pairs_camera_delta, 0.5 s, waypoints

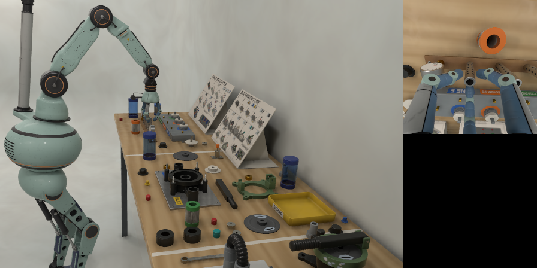R -269 -80 2048, -6 95 30, 20 -28 94, 30, tips 0 -23 147, 20 11 147, -20 11 146. Base. Camera 641, 5 -95 -30

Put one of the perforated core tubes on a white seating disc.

position x=+0 y=+2 z=+0 rotation rx=+0.0 ry=+0.0 rz=-0.1 grip=-9 thumb thumb_x=+0 thumb_y=+5 thumb_z=+0 index index_x=-4 index_y=-2 index_z=+0 middle middle_x=+4 middle_y=-2 middle_z=+0 | base forward=+0 left=+0 turn_left=+0.0
